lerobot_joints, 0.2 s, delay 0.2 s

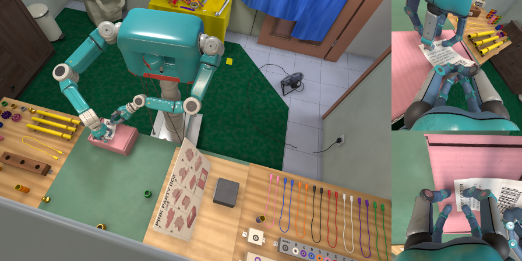R joints 59 48 -61 89 -106 86 102, 491 -249 92, -1 0 -100, -62 79 1, 34, tips 0 -24 123, 24 0 122, 0 24 123, -23 0 123. L joints 53 0 -76 85 2 -45 -141, 396 -229 111, 50 -73 -47, 3 -53 85, 0, tips 0 6 123, 6 0 122, 0 -6 122, -6 0 123. Torso joints 476. Base. Camera 957 350 1253, -46 -8 -88, -19 98 1
{"right_j1.pos": 58.6, "right_j2.pos": 47.9, "right_j3.pos": -61.1, "right_j4.pos": 89.3, "right_j5.pos": -106.3, "right_j6.pos": 86.4, "right_j7.pos": 101.8, "right_grip.pos": 27, "right_thumb_x.pos": 0.0, "right_thumb_y.pos": -23.6, "right_thumb_z.pos": 122.6, "right_index_x.pos": 23.8, "right_index_y.pos": 0.0, "right_index_z.pos": 122.5, "right_middle_x.pos": 0.0, "right_middle_y.pos": 24.0, "right_middle_z.pos": 122.7, "right_ring_x.pos": -23.0, "right_ring_y.pos": 0.0, "right_ring_z.pos": 122.6, "left_j1.pos": 52.8, "left_j2.pos": -0.3, "left_j3.pos": -75.9, "left_j4.pos": 85.1, "left_j5.pos": 2.0, "left_j6.pos": -45.2, "left_j7.pos": -140.6, "left_grip.pos": 0, "left_thumb_x.pos": 0.0, "left_thumb_y.pos": 5.9, "left_thumb_z.pos": 122.9, "left_index_x.pos": 6.3, "left_index_y.pos": 0.0, "left_index_z.pos": 122.3, "left_middle_x.pos": 0.0, "left_middle_y.pos": -6.4, "left_middle_z.pos": 122.5, "left_ring_x.pos": -6.1, "left_ring_y.pos": 0.0, "left_ring_z.pos": 123.3, "t1.pos": 475.6, "forward.pos": 0.0, "left.pos": 0.0, "turn_left.pos": 0.0}

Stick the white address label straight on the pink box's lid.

{"right_j1.pos": 55.9, "right_j2.pos": 57.5, "right_j3.pos": -55.8, "right_j4.pos": 94.2, "right_j5.pos": -100.1, "right_j6.pos": 85.2, "right_j7.pos": 97.0, "right_grip.pos": 31, "right_thumb_x.pos": 0.0, "right_thumb_y.pos": -26.1, "right_thumb_z.pos": 122.9, "right_index_x.pos": 25.3, "right_index_y.pos": 0.0, "right_index_z.pos": 122.7, "right_middle_x.pos": 0.0, "right_middle_y.pos": 25.5, "right_middle_z.pos": 122.9, "right_ring_x.pos": -25.5, "right_ring_y.pos": 0.0, "right_ring_z.pos": 122.8, "left_j1.pos": 54.6, "left_j2.pos": 0.1, "left_j3.pos": -75.3, "left_j4.pos": 85.4, "left_j5.pos": 4.0, "left_j6.pos": -45.4, "left_j7.pos": -141.0, "left_grip.pos": 0, "left_thumb_x.pos": 0.0, "left_thumb_y.pos": -10.0, "left_thumb_z.pos": 111.9, "left_index_x.pos": -14.7, "left_index_y.pos": 0.0, "left_index_z.pos": 107.4, "left_middle_x.pos": 0.0, "left_middle_y.pos": 15.5, "left_middle_z.pos": 106.5, "left_ring_x.pos": 17.8, "left_ring_y.pos": 0.0, "left_ring_z.pos": 105.5, "t1.pos": 475.9, "forward.pos": -0.1, "left.pos": 0.0, "turn_left.pos": 0.0}
